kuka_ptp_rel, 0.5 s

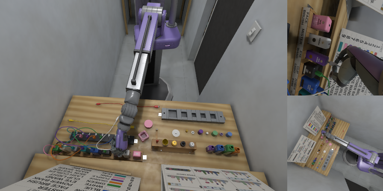R joints 17 80 210 -27 -22 -42, 856 -304 142, 27 -79 -55, 92 38 -9, 0, tips 18 36 103, 19 58 103, 7 32 71, -8 29 64, -17 31 57. Torso joints 692. Base. Camera 1028 -141 891, -55 4 -83, 9 100 -2

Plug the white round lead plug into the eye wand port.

PTP_REL {A1 -0.36, A2 -1.07, A3 -0.7, A4 -7.12, A5 1.60, A6 7.19}
SET_thumb({thumb_x 0.8, thumb_y 7.1, thumb_z -6.1})
SET_index({index_x 1.1, index_y -5.2, index_z -5.3})
SET_middle({middle_x 0.0, middle_y -0.1, middle_z -1.6})
